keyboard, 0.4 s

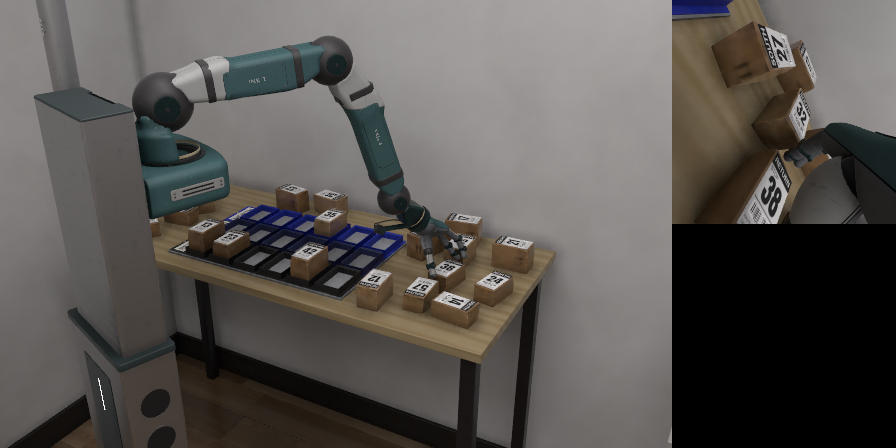R 246 796 1540, 35 90 -28, 63 0 78, 96, tips 15 -15 121, 21 104 125, 4 109 124. Base. Camera 851, -1 40 91, 100 3 0

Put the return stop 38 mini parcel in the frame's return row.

> f9 e1 thumb 1 5 2 index 0 -8 3 middle 0 -6 1
